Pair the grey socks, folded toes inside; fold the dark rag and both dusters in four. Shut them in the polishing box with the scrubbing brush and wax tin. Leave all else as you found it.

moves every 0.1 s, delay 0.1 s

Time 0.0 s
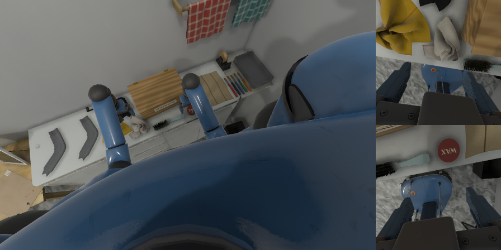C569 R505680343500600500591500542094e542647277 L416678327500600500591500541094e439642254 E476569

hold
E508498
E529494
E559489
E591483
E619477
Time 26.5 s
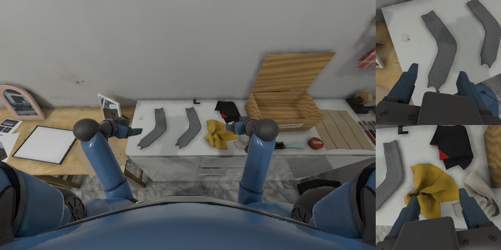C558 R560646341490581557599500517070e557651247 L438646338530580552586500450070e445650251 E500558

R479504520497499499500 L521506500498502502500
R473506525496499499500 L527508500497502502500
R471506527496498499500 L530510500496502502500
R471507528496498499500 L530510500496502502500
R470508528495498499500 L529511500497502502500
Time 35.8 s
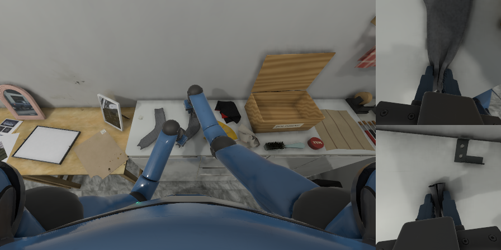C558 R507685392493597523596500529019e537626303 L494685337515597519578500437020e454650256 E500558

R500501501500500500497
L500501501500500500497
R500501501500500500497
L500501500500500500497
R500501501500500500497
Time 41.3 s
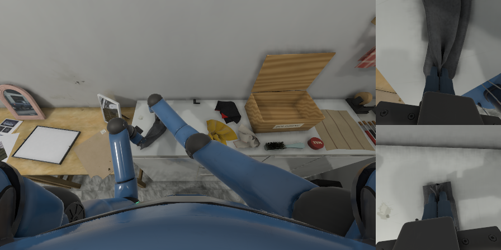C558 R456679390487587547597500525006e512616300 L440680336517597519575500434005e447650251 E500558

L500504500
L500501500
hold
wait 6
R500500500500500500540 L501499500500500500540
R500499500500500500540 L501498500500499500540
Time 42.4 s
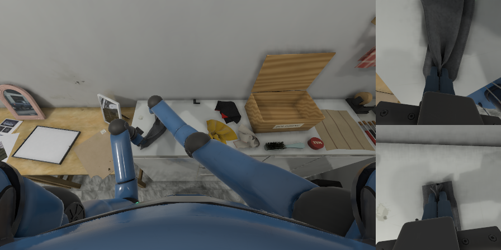C558 R456681390487587547597500525006e512615300 L440682336516597519575500434005e447650251 E500558

R500498500500500499540 L500498500500499500540
R500498500500499499540 L499498499500500500540
R500498500500499500540 L500498500500500500540
R500499500500500500540 L500499500499500500540
R500499500 L500499500499500500540
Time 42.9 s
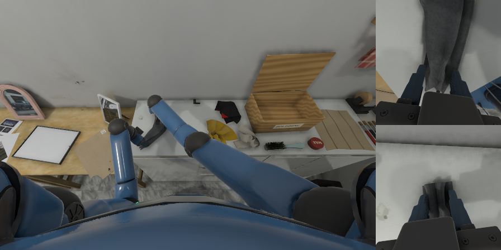C558 R456681390488587547596500526045e512615301 L440681336516597519575500434045e447650251 E500558

L500498500500500500538
R500499499
hold
L500500499
hold
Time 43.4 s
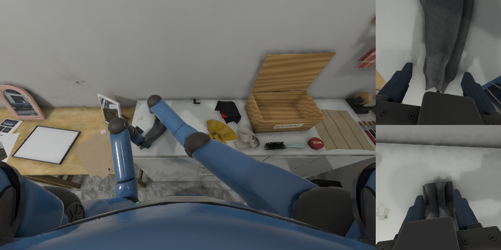C558 R456680390488587547597500526057e512615300 L440681336516597518575500434088e447650252 E500558

hold
hold
R500494500 L500497500
R501488499 L499494500501500499500
R502481498 L499491499
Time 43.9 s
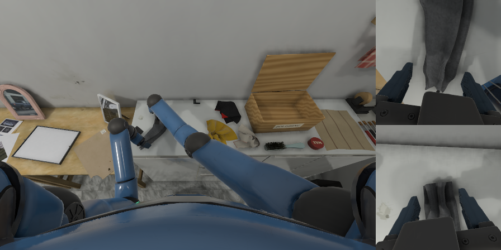C558 R456679390488587547597500526070e512615300 L440680336516597518575500434088e447650252 E500558

R503476496 L498490498501500499500
R506473493499500500500 L498489498502500499500
R510475489498499500500 L498490497502500498500
R520478487498498500500 L497492496502500498500
R530482484498497499500 L497494497502500499500
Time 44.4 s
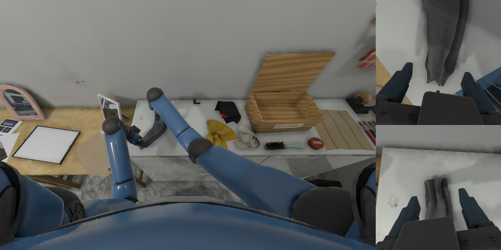C558 R460666386487588545596500527070e515621297 L439675335519596521575500434088e447650251 E500558

R535486483497496499500 L498495497502500499500
R537490483497497499500 L498496497501500499500
R537492483498497499500 L498497497501500499500
R537494482498497499500 L498497498501500499500
R537495481498495499500 L498497498501500499500
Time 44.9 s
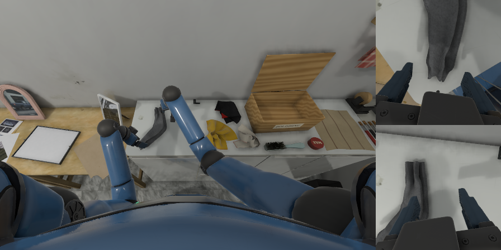C558 R479659377485590541594500533070e526632290 L437673333521595524575500434088e447651250 E500558

R536496481499492499500 L499498498
R536497481500492500500 L499498498
R537497480500492500500 L499498499500500499500
R536497480500492500500 L499498499
R535498480500493500500 L499499499
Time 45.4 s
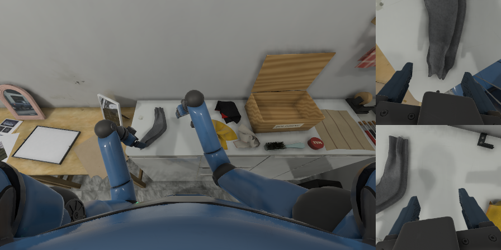C558 R499657366480590538589500546070e539641281 L437672333522594525575499434088e447651249 E500558

R536499479499493499500 L499499499501500500500
R534499480499493499500 L499499499
R527500484500495500500
R519500489500497500500
R510500495
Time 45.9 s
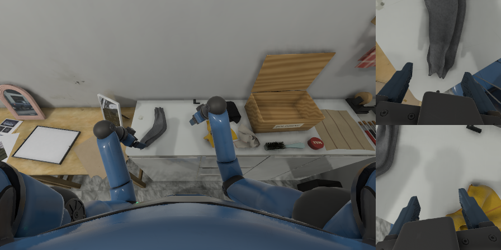C558 R516656356476590535583500556070e548646271 L436671332522594526575500434088e447651249 E500558

hold
hold
hold
L500499499
R500495499e500495500 L500494499e500495500
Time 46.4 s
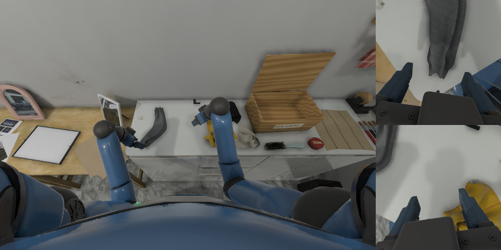C558 R518656355476591535582500557070e549647270 L436671332522594526575500434088e447651249 E500558

R500487499e500488500 L500487500e500488500
R500480500e500481501 L500480500e500482501
R500475500e499479503 L500476500e499479502
R500475500e499479503 L500475500e499479502
R500478500e500480501 L500478500e500480501
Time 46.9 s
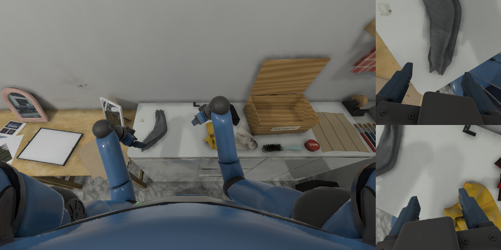C558 R518654355476591535582500557070e549648271 L436670332522594526575500434088e447652250 E500558

R500480500e500480500 L500480500e500480500
R500481500e500480499 L500481500e500480499
R500484500e501480498 L500484499e501480498
R500490499e501485496 L500491499e501484496
hold
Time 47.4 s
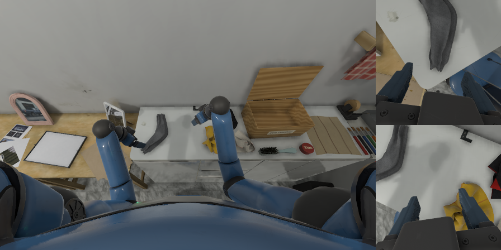C558 R518655355476591535582500557070e549647271 L436671332522594526575500434088e447652249 E500558

R500500500
hold
hold
hold
L500502499502500498503
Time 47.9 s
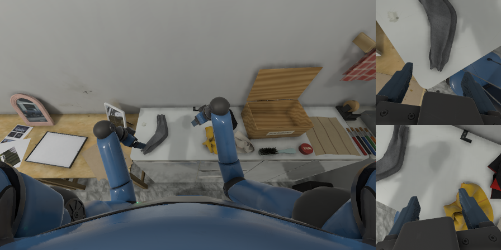C558 R518656355476591535582500557070e549647270 L436671332522594526575500434088e447651249 E500558

L500505499505500496500
L500509498507499494500
L500513498509499492500
L499514498511500491500
L499514499511500491500
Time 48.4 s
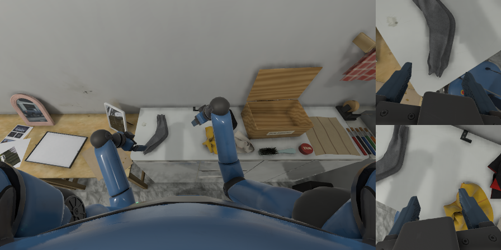C558 R518656355476591535582500557070e549647270 L436676331532587537576500435091e449651242 E500558

L500514500511499491500
L501514500511499491500
L501515500510500491500
L501516501510500492500
L502518502510500491500
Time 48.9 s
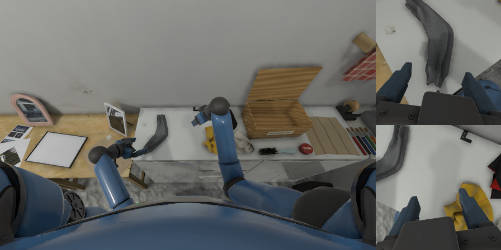C558 R518656355476591535582500557070e549647270 L436684332546571553576500435091e454650235 E500558

L502519502511500491500
L502520502511500491500
L503519503510500492500
L502515503508499494500
L501510502505499496500
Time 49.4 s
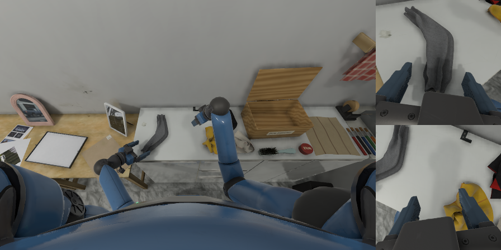C558 R518656355476591535582500557070e549647270 L438695333556551565576500435091e456650235 E500558

L501505501503500498500
L500501500501500499500
hold
hold
L501500500
L502501501
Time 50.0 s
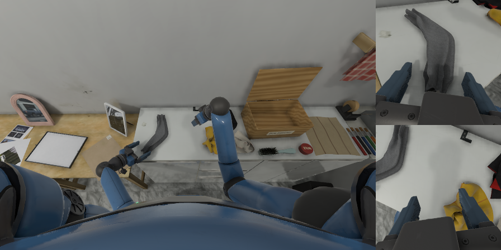C558 R518656355476591535582500557070e549647270 L438697333557547568576500436091e456650236 E500558

L502503502
L503504503
L503504503
L503503502
L502503502
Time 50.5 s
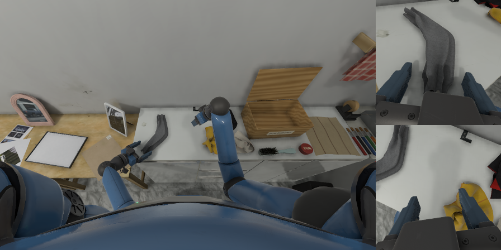C558 R518656355476591535582500557070e549647270 L439699335557547567576500435091e455650236 E500558

L502504502
L502504503
L502505503
L502505502
L501504501
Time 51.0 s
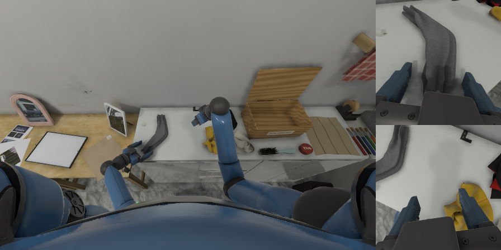C558 R518656355476591535582500557070e549647270 L440701336557547567576500435091e454650236 E500558

L501503501
hold
L500501500
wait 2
L500500500500500500495
hold
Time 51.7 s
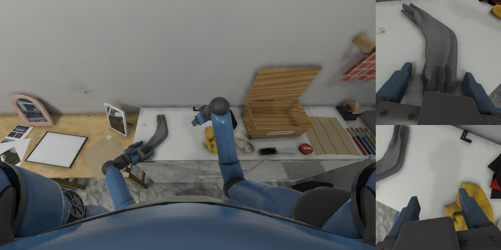C558 R518656355476591535582500557070e549647270 L441703336557547568576500435091e454650237 E500558

hold
hold
hold
L500500500500500500495
hold
L500500500500500501495
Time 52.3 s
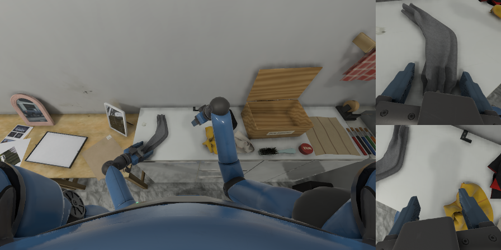C558 R518656355476591535582500557070e549647270 L441703336557547568576500435081e454650237 E500558

hold
L500500500500500500495
hold
L499500500500500500495
hold
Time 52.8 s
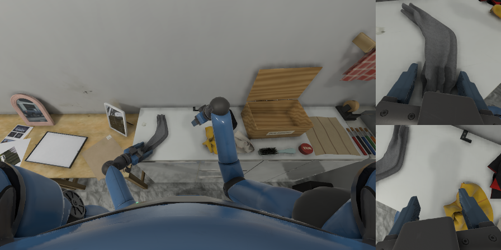C558 R518656355476591535582500557070e549647270 L441703336557547567576500435066e454650237 E500558

L500500500500500500495
hold
L500500500500500500495
hold
L500500500500500500495
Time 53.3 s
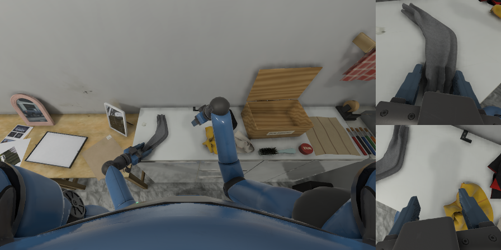C558 R518656355476591535582500557070e549647270 L441703336557547567576500435056e454650237 E500558

hold
L500500500500500500495
hold
L500500500500500500495
hold
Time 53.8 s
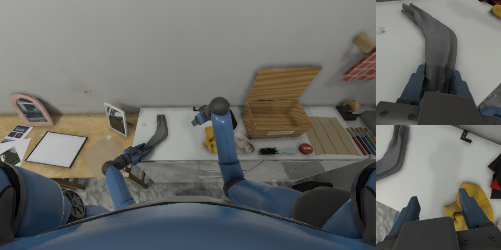C558 R518656355476591535582500557070e549647270 L441703336557547567576500435042e454650237 E500558

L500500500500500500495
hold
L500500500500500501495
hold
L500500500500500500495
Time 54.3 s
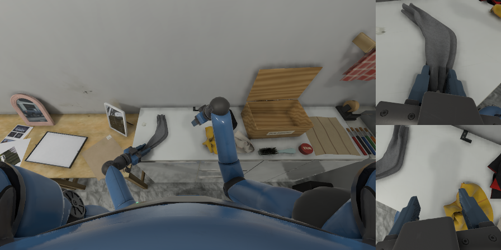C558 R518656355476591535582500557070e549647270 L441703336557547567576501435032e454650237 E500558

hold
L500500501500500500495
hold
L500500500500500500495
hold
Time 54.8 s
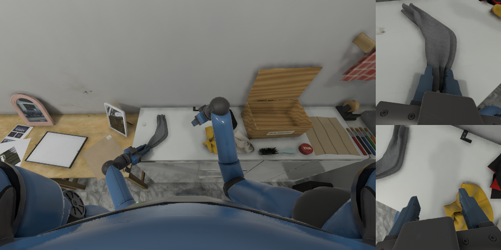C558 R518656355476591535582500557070e549647270 L441703336557547567576500435017e454650237 E500558

L500500500500500500495
hold
L500500500500500500496
hold
L500500500500500500497
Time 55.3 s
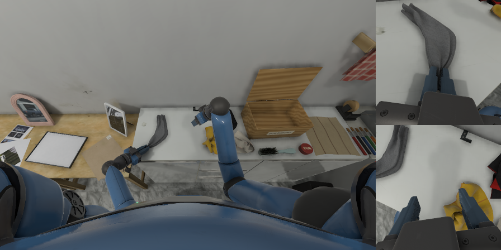C558 R518656355476591535582500557070e549647270 L441703336557547567576500435009e454650237 E500558

hold
hold
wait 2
L500498500498500502500
L499495500496499504500
L500492500493499505500
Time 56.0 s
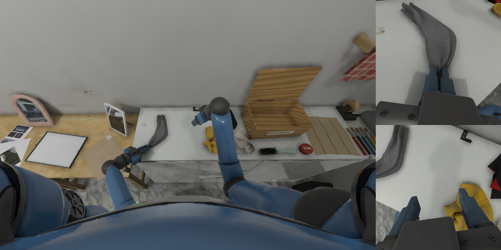C558 R518656355476591535582500557070e549647270 L441702336556549566576500435008e454650237 E500558

L501490501491499507500
L502489502491499508500
L502489502490499508500
L502490502490499508500
L502491503491499508500
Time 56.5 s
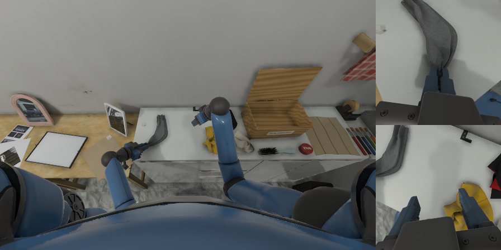C558 R518656355476591535582500557070e549647270 L441697337547567557578500437008e454650235 E500558

L503491503490499508500
L503491503490499508500
L504492504490499507500
L504492504490499507500
L505493505490499508500
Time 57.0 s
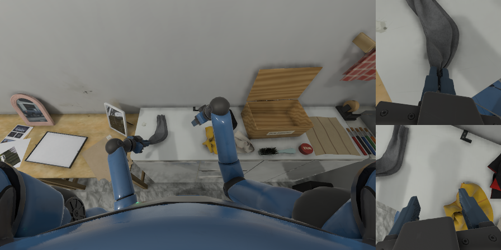C558 R518656355476591535582500557070e549647270 L443692339534583544579500439008e451651238 E500558

L505494505490499508500
L505495505490499507500
L505496505490499507500
L505497506490498507500
L505498506490498507500
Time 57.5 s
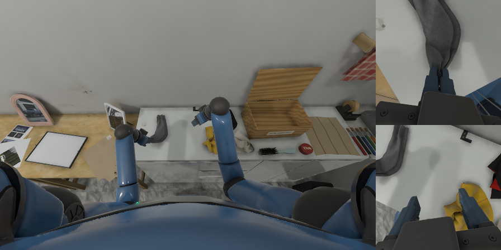C558 R518656355476591535582500557070e549647270 L446689342521594528580500440008e448651248 E500558

L505498506490498507500
L505497506490498507500
L505498507490498507500
L505499507490498507500
L505499506492498506500
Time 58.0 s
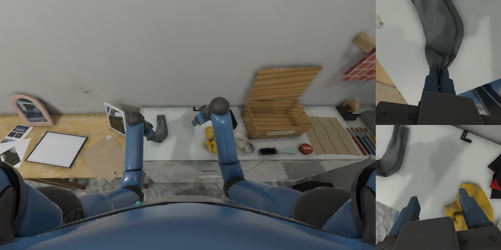C558 R518656355476591535582500557070e549647270 L449688345507599509583500444007e448649261 E500558

L504499504495499504500
hold
L500500500499499500500
hold
L500499500500500500500
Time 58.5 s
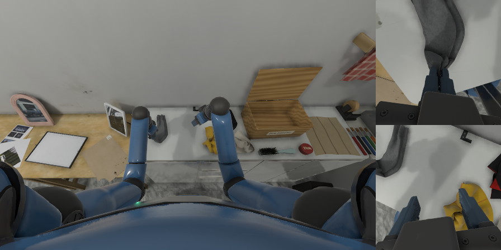C558 R518656355476591535582500557070e549647270 L450688347502600502584500446007e449648268 E500558

L500499500
L500500500
hold
L501501502498499502500
L503502505495498503500
L505502509492497504500
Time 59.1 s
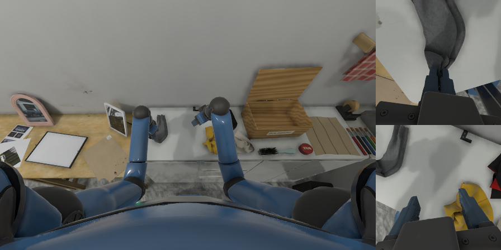C558 R518656355476591535582500557070e549647270 L450689348500600500584500446007e449647269 E500558

L506503510491496506500
L506504510490496506500
L506505509490496506500
L505504509490496506500
L504505509490496506500
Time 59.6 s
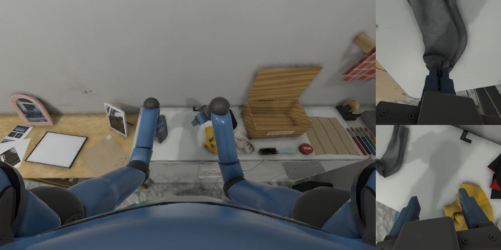C558 R518656355476591535582500557070e549647270 L453691353490598482588500452007e452642283 E500558

L504506509490497505500
L503508508490497505500
L503509508491497505500
L503508506492498504500
L502506504494498503500
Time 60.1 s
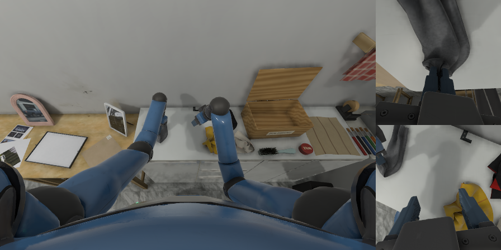C558 R518656355476591535582500557070e549647270 L455695357482591463590500457007e455631299 E500558

L500504502496499502500
hold
hold
hold
hold
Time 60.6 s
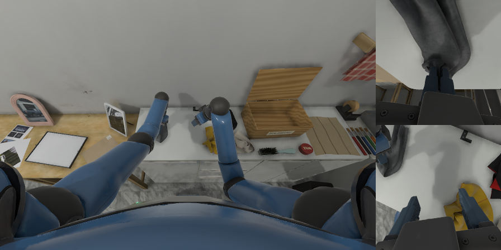C558 R518656355476591535582500557070e549647270 L455697358480588458591500458007e457625306 E500558

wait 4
L500500500500499500514
hold
L500500500500500500500
hold
hold
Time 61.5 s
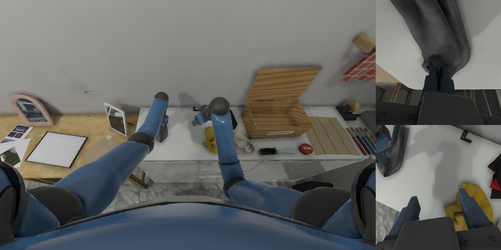C558 R518656355476591535582500557070e549647270 L455697358481589458591500459015e457625306 E500558

hold
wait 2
L501499500501500500514
L501499501501500499500
L501499502501500499500
L501498503502500499500
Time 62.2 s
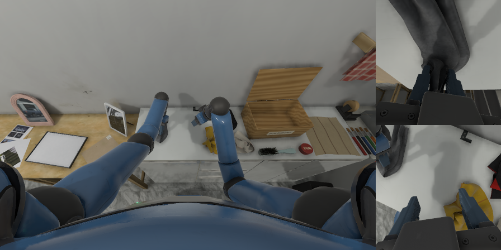C558 R518656355476591535582500557070e549647270 L455697359481589459591500459035e457626306 E500558

L502499504503499499500
L502499504504499498500
L503498506505499498500
L503499507505499498500
L503499508505500498500
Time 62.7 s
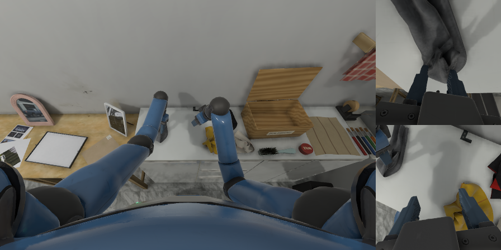C558 R518656355476591535582500557070e549647270 L457696361484592465592500460035e456627304 E500558

L503499507505500498500
L503499507505499497500
L503499508506499497500
L503498508506499498500
L503498507505499498500
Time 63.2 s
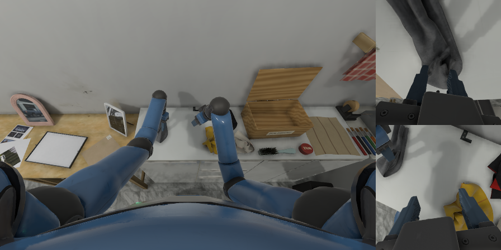C558 R518656355476591535582500557070e549647270 L458696366489596474592500461035e455629302 E500558

L503499508505500498500
L502499509506500498500
L502498507505499498500
L502498504503499498500
L501499502
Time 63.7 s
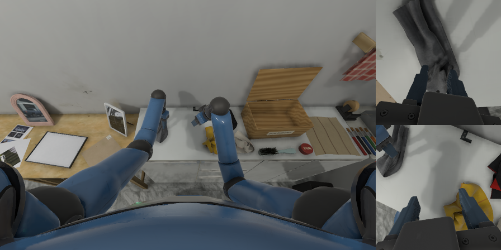C558 R518656355476591535582500557070e549647270 L460695370493598483593500462035e455631301 E500558

hold
hold
hold
L500497503502498500540
L500494506503495499540
L499492511505492499540
